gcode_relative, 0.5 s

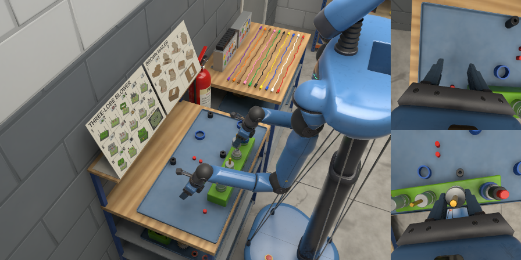R 391 -20 182, 35 1 -94, 4 -100 0, 44. L 512 328 127, 42 -4 -91, -8 -100 0, 58. Base. Camera 41 1214 1557, 30 -63 -71, -91 -41 -2

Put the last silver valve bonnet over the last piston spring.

T1 G91 G1 X-7.9 Y3.6 Z-14.9 A-0.2 B-0.2 C1.0 S37.9
